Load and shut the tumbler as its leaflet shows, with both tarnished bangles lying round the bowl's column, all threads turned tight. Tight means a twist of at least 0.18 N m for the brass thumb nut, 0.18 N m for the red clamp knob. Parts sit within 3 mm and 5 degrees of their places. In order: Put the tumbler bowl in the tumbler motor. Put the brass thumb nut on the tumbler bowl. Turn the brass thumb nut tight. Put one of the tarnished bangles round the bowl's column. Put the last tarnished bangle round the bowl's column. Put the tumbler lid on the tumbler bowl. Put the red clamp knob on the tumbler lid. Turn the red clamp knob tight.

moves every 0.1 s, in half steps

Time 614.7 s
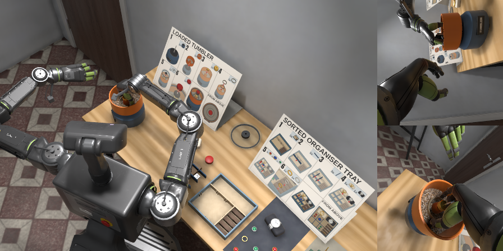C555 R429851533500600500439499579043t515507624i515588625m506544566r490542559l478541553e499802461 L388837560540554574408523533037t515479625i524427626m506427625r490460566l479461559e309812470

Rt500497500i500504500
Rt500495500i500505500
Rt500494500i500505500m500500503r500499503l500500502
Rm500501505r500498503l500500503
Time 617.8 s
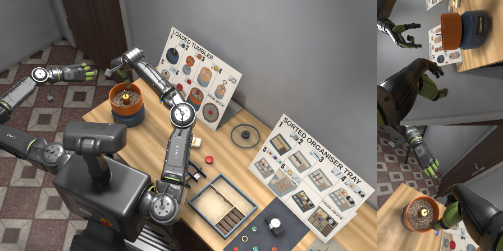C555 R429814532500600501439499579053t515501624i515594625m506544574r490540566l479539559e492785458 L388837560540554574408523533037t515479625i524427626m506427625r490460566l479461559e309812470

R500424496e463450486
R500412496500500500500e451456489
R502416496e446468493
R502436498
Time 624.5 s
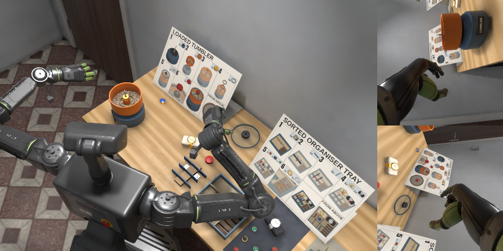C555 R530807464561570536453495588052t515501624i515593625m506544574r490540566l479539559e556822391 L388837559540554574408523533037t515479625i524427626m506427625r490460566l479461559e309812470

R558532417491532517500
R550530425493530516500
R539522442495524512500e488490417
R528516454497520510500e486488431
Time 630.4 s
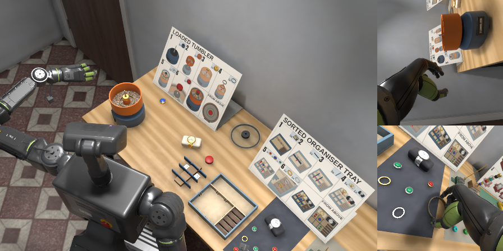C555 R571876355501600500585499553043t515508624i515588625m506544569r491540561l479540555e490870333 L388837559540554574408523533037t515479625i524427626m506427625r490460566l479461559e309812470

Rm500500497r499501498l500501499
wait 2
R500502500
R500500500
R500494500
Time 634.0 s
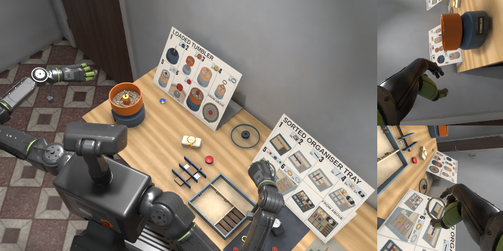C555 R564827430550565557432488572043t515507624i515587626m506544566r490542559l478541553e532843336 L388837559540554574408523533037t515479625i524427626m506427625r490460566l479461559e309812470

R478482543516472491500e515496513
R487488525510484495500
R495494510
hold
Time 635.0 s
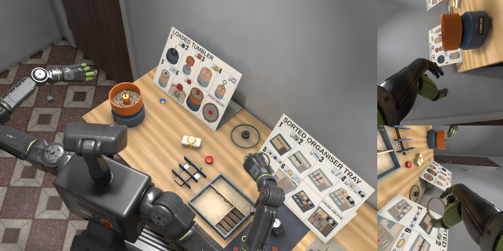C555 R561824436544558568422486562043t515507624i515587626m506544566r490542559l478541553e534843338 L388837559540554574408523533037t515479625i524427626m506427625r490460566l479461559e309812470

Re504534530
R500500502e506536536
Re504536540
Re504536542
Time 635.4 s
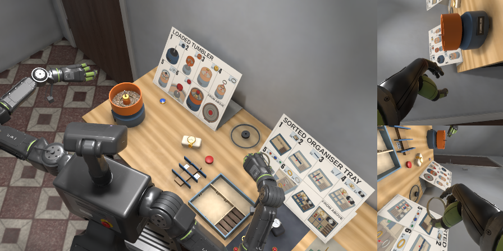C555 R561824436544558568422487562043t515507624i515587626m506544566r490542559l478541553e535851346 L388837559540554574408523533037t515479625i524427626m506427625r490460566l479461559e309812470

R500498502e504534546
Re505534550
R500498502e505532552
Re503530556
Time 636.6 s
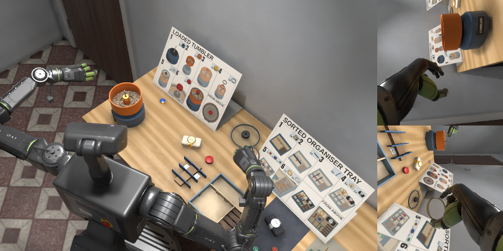C555 R550824444544563564424488564043t515507624i515587626m506544566r490542559l478541553e538861370 L388837559540554574408523533037t515479625i524427626m506427625r490460566l479461559e309812470

R411494569490506509500
R409494569489504511500
R409494569489504511500e546436540
R411496567489506511500e542438566
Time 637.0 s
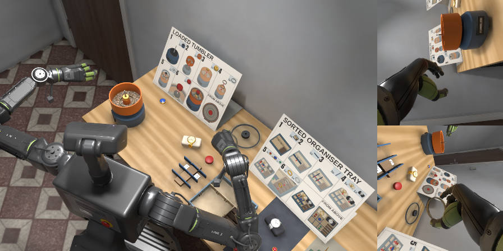C555 R531824458542572556428489568043t515507624i515587626m506544566r490542559l478541553e547849375 L388837559540554574408523533037t515479625i524427626m506427625r490460566l479461559e309812470

R413494567489506511500t501507500e529448597
R413494567487506513500e516456619
R409494569485506515500e499462636
R409494567485508515500e479470643
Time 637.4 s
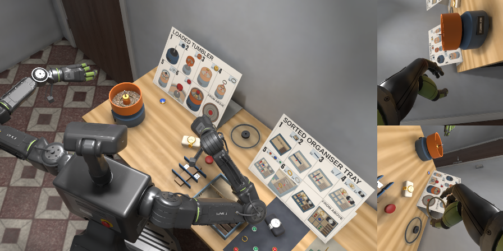C555 R512824472538581545433491573042t515508625i515587626m506544566r490542559l478541553e551839400 L388837559540554574408523533037t515479625i524427626m506427625r490460566l479461559e309812470

R409494567485508515500
R407496567483508517500e456468624
R411494567483508517500e459458602
R413494565485508517500e451462593
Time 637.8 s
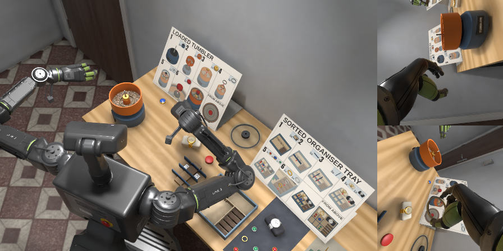C555 R492824487531590531439494579042t515508625i515587626m506544566r490542559l478541553e542831427 L388837560540554574408523532037t515479625i524427626m506427625r490460566l479461559e309812470

R413496565485508517500
R413496565487508517500
R411496565487508517500
R411498565487506517500e439464559
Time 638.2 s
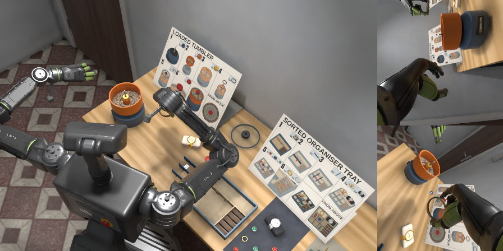C555 R473824501521596518445496583042t515508625i515587626m506544566r490542559l478541553e528826445 L388837560540554574408523533037t515479625i524427626m506427625r490460566l479461559e309813470

R413498565489506517500e450442547
R415496565491508515500e446448543
R415496565491506515500
R411498565493506514500e422474542
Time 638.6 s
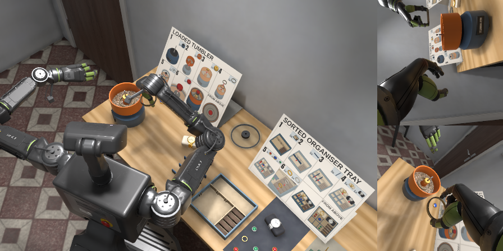C555 R453824515511599508449499586042t515508625i515587626m506544566r490542559l478541553e514816455 L388837559540554574408523533037t515479625i524427626m506427625r490460566l479461559e309813470

R411502563493506512500e428458534 Le502498500
R415504561495504512500e431446526
R419506560495504512500e429442520
R440510545497504510500e443456513
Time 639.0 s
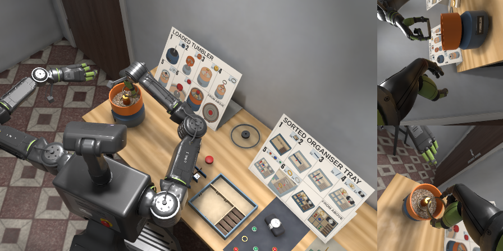C555 R436825527505600502452501588042t515508625i515587626m506544566r490542559l478541553e499805461 L388837560540554574408523533037t515479625i524427626m506427625r490460566l479461559e309813470

R463512528500502508500e464474508
R485512513e486490503
hold
R502496498500500502500
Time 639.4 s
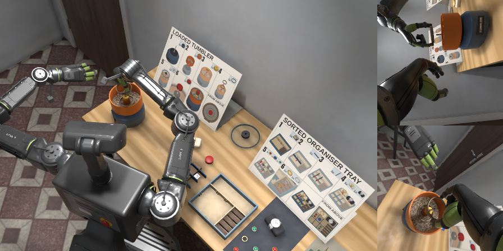C555 R429828533500600500454500589042t515508625i515587626m506544566r490542559l478541553e495802462 L388837560540554574408523533037t515479625i524427626m506427625r490460566l479461559e309812470

hold
hold
R502498496502500500500
hold
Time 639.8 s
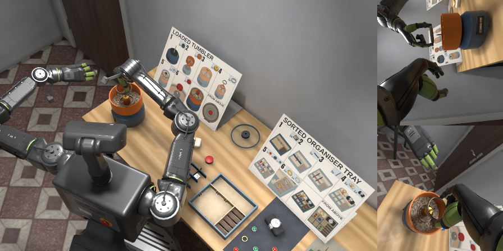C555 R429828533500600500453500589042t515508625i515587626m506544566r490542559l478541553e495802462 L388837560540554574408524533037t515479625i524427626m506427625r490460566l479461559e309812470

R502502498
R502510500
R502526500e502500500
R502544500e508496498
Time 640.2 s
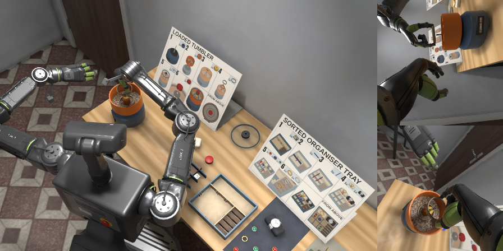C555 R429831533500600501454500589042t515508625i515587626m506544566r490542559l478541553e495802462 L388837560540554574408523533037t515479625i524427626m506427625r490460566l479461559e309812470

R502554498e512496495
R502556496e508496498
R500548496e502500500
R500536498
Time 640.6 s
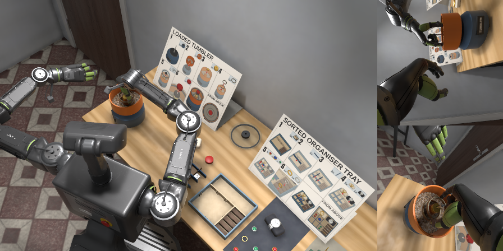C555 R429843533500600500454500589042t515508625i515587626m506544566r490542559l478541553e498802461 L388837560540554574408523533037t515479625i524427626m506427625r490460566l479461559e309813470

R502520498
R502508496
hold
hold
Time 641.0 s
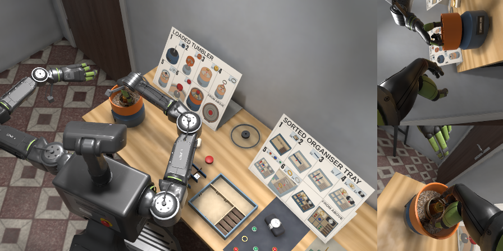C555 R429846533500600500454500589042t515508625i515587626m506544566r490542559l478541553e498803461 L388837560540554574408523533037t515479625i524427626m506427625r490460566l479461559e309813470

hold
hold
hold
R500496494
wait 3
R500500498
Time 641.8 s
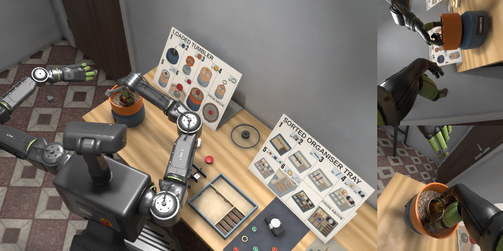C555 R429846533500600500454500589042t515508625i515587626m506544566r490542559l478541553e498803461 L388837560540554574408523533037t515479625i524427626m506427625r490460566l479461559e309813470

R500504498
R500508496
R500508496
hold
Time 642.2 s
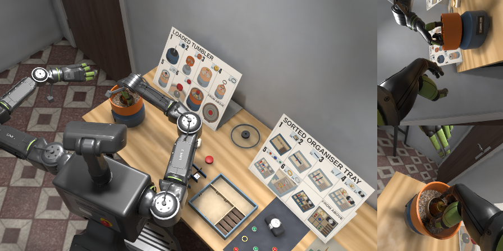C555 R429848533500600500454500589042t515508625i515587626m506544566r490542559l478541553e498804461 L388837560540554574408523533037t515479625i524427626m506427625r490460566l479461559e309813470

Rt499505500i500495500
Rt500502500i500498500
Rt500499500i500501500
Rt500497500i500503500
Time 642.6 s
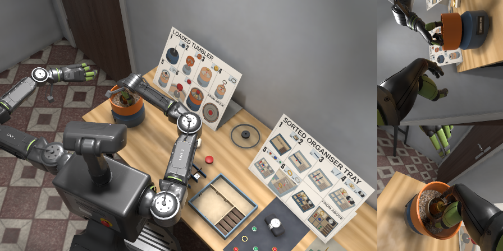C555 R429848533500600500454500589044t515507624i515588626m506544566r490542559l478541553e498804461 L388837560540554574408523533037t515479625i524427626m506427625r490460566l479461559e309813470

Rt500495500i500505500
hold
Ri500501500
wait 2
R500494496
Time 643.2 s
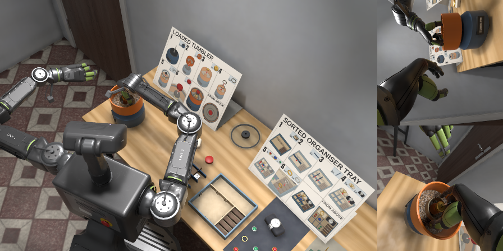C555 R429848533500600500454500589050t515502625i515591626m506544566r490542559l478541553e498804461 L388837560540554574408523533037t515479625i524427626m506427625r490460566l479461559e309813470

R500490496
hold
R500494498
hold
hold
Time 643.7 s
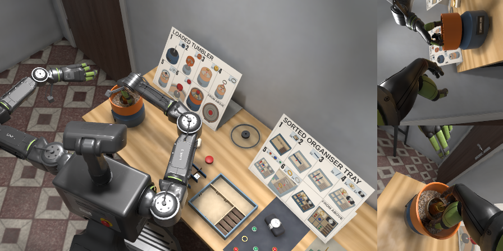C555 R429847533500600500454500589050t515502625i515591626m506544566r490542559l478541553e498804461 L388837560540554574408523533037t515479625i524427626m506427625r490460566l479461559e309813470

R500480496
R500462496m500500499
R500434496e490462497
R502412496e487438491
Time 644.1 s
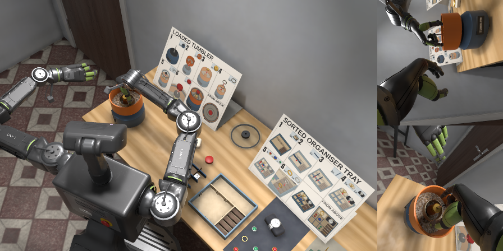C555 R429840533500600500454500589050t515502625i515591626m506544566r490542559l478541553e498800461 L388837560540554574408523533037t515479625i524427626m506427625r490460566l479461559e309812470

R513404487502502500500t500498500i500501500m500500504r500500502l500499502e497432486
R529414474500506500500m500500506r500500503l501498503e515444481
R552442453500508500500i500502500m500500506r500500504
R571472436500508500500m500500504l501499503
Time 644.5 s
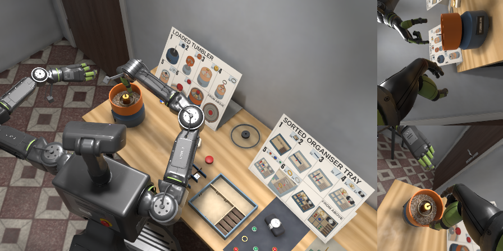C555 R434823527500600501457499590052t515501625i515592626m506544571r490542562l479539556e503788456 L388837559540554574408524533037t515479625i524427626m506427625r490460566l479461559e309812470

R580496428500508500500m500500503r500500502
R578510426500510500500r500500502l500500502e587496449
R576522428500510500500e583510450
R576526428500512500500l500500501e579520448
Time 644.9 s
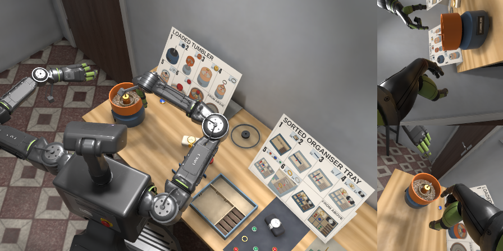C555 R451824512500600502463498593053t515501625i515593626m506544574r490542564l479539558e523787445 L388837559540554574408523533037t515479625i524427626m506427625r490460566l479461559e309813470

R578530430500512500500r500499501l500500501e577522442
R581532432498512500500e571520436
R583532438498514500500r500499501e565524435
R587534445500514500500r500499501e560524429
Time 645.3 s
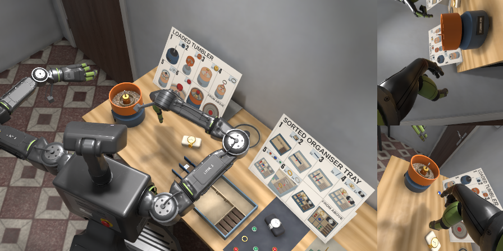C555 R468831498500600502472498596053t515501625i515593626m506544574r490541565l478539559e539792431 L388837559540554574408523533037t515479625i524427626m506427625r490460566l479461559e309813470

R592534451500514500500
R594534459500514500500
R596534467500514500500
R597534475500514500500
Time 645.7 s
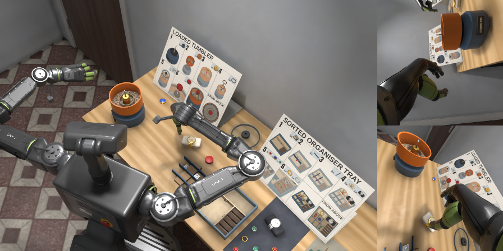C555 R488838490499600503483497598053t515501625i515593626m506544574r490540566l478539559e550799414 L388837559540554574408523533037t515479625i524427626m506427625r490460566l479461559e309812470

R599534483498516500500
R602534493500516498500e521520437
R602532501500514498500
R601532509500512500500
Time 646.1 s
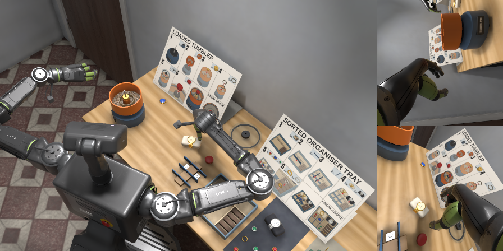C555 R509846489500600503494497600053t515501625i515593626m506544574r490540566l478539559e555804401 L388837559540554574408523533037t515479625i524427626m506427625r490460566l479461559e309812470

R601532515500512500500
R599532521502512500500
R599532523502512500500
R599532523500512498500
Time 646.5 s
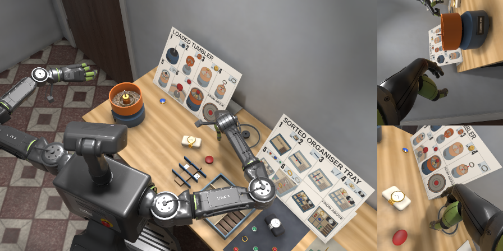C555 R531853493500600503503497600053t515501625i515593626m506544574r490540566l478539559e556809396 L388837559540554574408523533037t515479625i524427626m506427625r490460566l479461559e309812470

R597532523500510498500
R595534525502510500500e497508512
R591538523502510500500
R583534522502508498500
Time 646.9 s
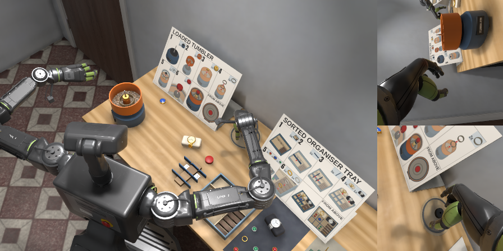C555 R549860498500600503509497600053t515501625i515593626m506544574r490540566l478539559e556811398 L388837559540554574408523533037t515479625i524427626m506427625r490460566l479461559e309813470

R557532513
R532526506502504500500
R512514501502502500500
hold
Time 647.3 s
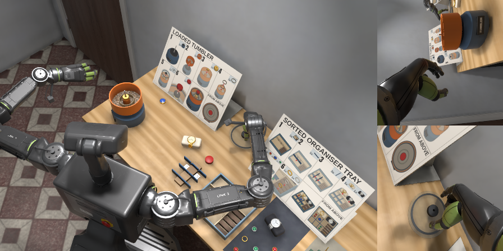C555 R560867501500600504513496599053t515501625i515593626m506544574r490540566l478539559e555814400 L388837559540554574408523533037t515479625i524427626m506427625r490460566l479461559e309813470

hold
hold
Rt500499500i501501500m500500501
Rt500497500i503504500m499501512
Rt500492500i505508500m498514535
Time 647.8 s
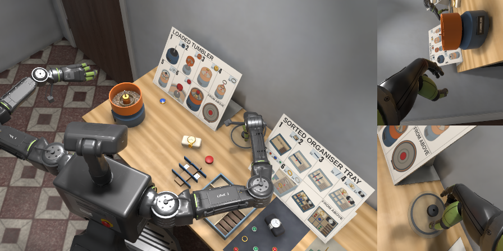C555 R560867501501600504513496599056t515498625i517596626m506543582r490540566l478539559e555814400 L388837559540554574408523533037t515479625i524427626m506427625r490460566l479461559e309813470

Rt500490499i506509499m499537546
Rt500491498i506508498m501557535
Ri504504499m502548515
Rm501527502
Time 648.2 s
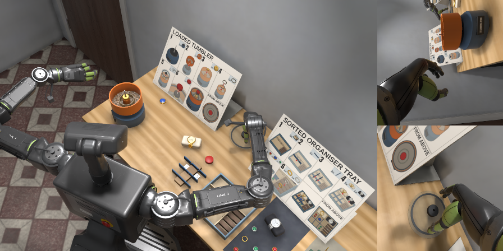C555 R560867501501600504513496599096t515489623i523603625m506597626r490540566l478539559e555814400 L388837559540554574408523533037t515479625i524427626m506427625r490460566l479461559e309813470

Rm500510499
Rm500503500
Rt500508502i500495501m500495500
R500500496t500518502i500488501m500488500
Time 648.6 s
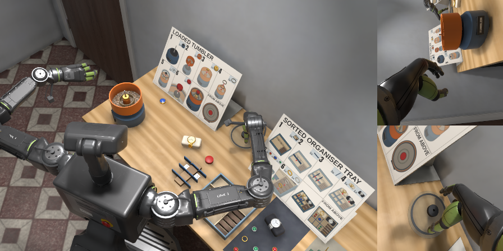C555 R560867501501600504513496599095t515492624i524602625m506603625r490540566l478539559e555814400 L388837559540554574408523533037t515479625i524427626m506427625r490460566l479461559e309813470

R498504496i500487501m500488500
R498508494t500511500i500489500m500488500
R498510494498500500500t500509500i500489500m500488500
R500514494t500509500i500489500m500488500
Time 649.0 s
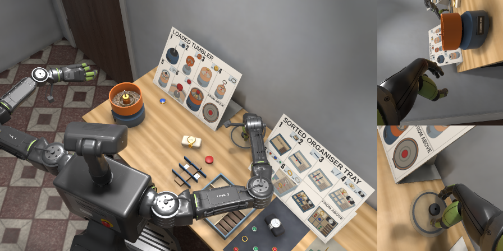C555 R560869501500600503513497599062t515509625i524586626m506586625r490540566l478539559e555815400 L388837559540554574408523533037t515479625i524427626m506427625r490460566l479461559e309813470

R500516496t500504500i500491500m500495500
R500520496t500503500i500496500m500495500
R500522496t500502500i500498500
R500516496i500499500m500498500r500500499
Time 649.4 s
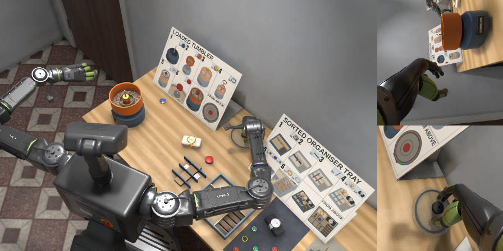C555 R560873500500600503513497599051t515513625i523579626m506580625r490540566l478539559e555817400 L388837559540554574408523533037t515479625i524427626m506427625r490460566l479461559e309813470

R500504498m500499500r500501500
Rt501503500i500498500m500498500
Rt501506499i500497499m500497499r500501498l501501498
Rt501501500i500500499m501500500r500499500l501500500
Rt500501500i500501500m500501500r500499501
R500500498t500505500i500496501m500496501
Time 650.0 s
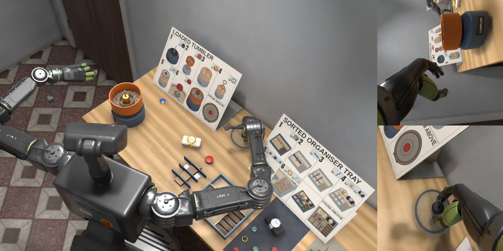C555 R560873500501600503513497599048t515515624i523578625m506578625r490540566l479539559e555817400 L388837559540554574408523533037t515479625i524427626m506427625r490460566l479461559e309813470

R500500498t500512500i500489500m500488500
Ri500488500m500488500
Rt501507500i500494500m500494500
Rt501500500i500499500m500498500
Rt501507498i500497499m500496498r500500499
Rt502513497i499494498m500493497r500500497l500500498
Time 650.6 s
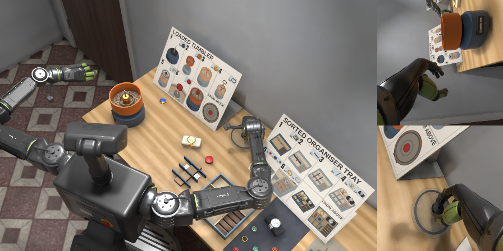C555 R560873501501600503513497599030t514523624i524568625m506569626r490540566l479539559e555817400 L388837559540554574408523533037t515479625i524427626m506427625r490460566l479461559e309813470

Rt502518495i499492497m500491496
Ri499492498r500500497l501500497
Rt503517496m499490497r500500497
Rr500500497l501501497
Rr500500497
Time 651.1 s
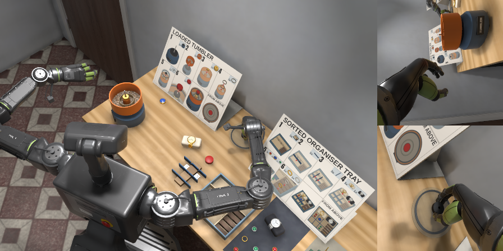C555 R560873500500600503513497599028t514525624i524567625m506569625r490540561l480539555e555817400 L388837559540554574408523533037t515479625i524427626m506427625r490460566l479461559e309813470

hold
Rr500501497l500500498
R502494498
R500490498
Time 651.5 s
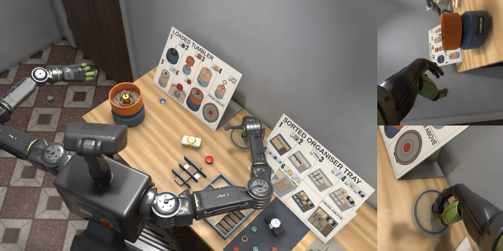C555 R560873500500600503513497599028t515524624i524567625m506569625r491540558l479540553e555817400 L388837559540554574408523533037t515479625i524427626m506427625r490460566l479461559e309813470

R500472500t501514497i499493499m500492498r499501498l500501499
R500454500502498500500t500512498i499495499m500494498
R498430498500496500500l500501499
R494412498500494500500t500514496i499494498m500493497r500502499l500501499e498462500
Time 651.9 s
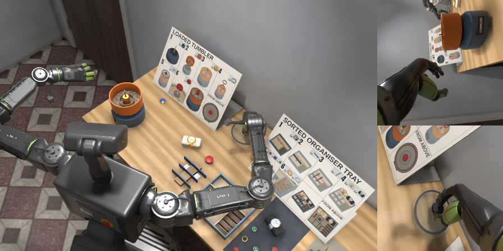C555 R559862500500600503511497599029t515524625i524567625m506569626r490541557l479541551e556814399 L388837559540554574408523533037t515479625i524427626m506427625r490460566l479461559e309813470

R486396499500494500500t501516496i499493498m500492497
R480390499500494500500t501518495i499492498m500491497
R470390500500492500500
R462394500500492500500
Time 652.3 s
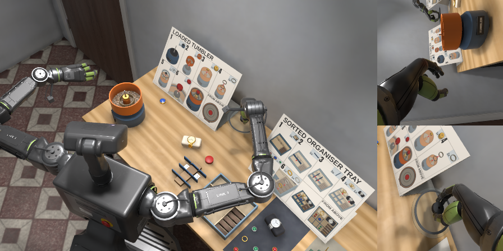C555 R554840500501600503505497600028t515524624i524567625m506569625r490543556l478541551e555806400 L388837559540554574408523533037t515479625i524427626m506427625r490460566l479461559e309812470

R448402499500490500500
R434412497500490500500e491458517
R416426498500490500500
R404444497500490500500
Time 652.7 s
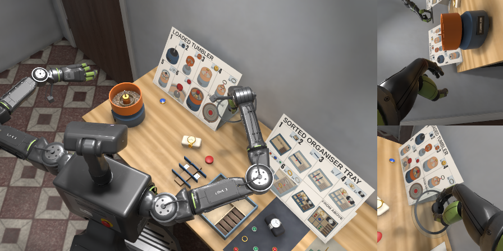C555 R538823500501600503498497600028t515524624i524567625m506569625r490543556l478541551e553798403 L388837559540554574408523533037t515479625i524427626m506427625r490460566l479461559e309812470

R394466498500488500500
R392484498500488502500
R390496500500488502500e487484529
R390498504500488500500t500517496e482480539
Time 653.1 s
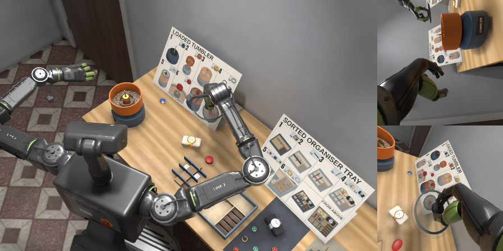C555 R515820500500600503489497599028t515524624i524567625m506569625r490543556l478541551e551794409 L388837560540554574408523533037t515479625i524427626m506427625r490460566l479461559e309812470

R390500508500488500500e478480545
R390500512500488502500e473482554
R391500518500488502500e467484560
R391500524500488500500e459484566
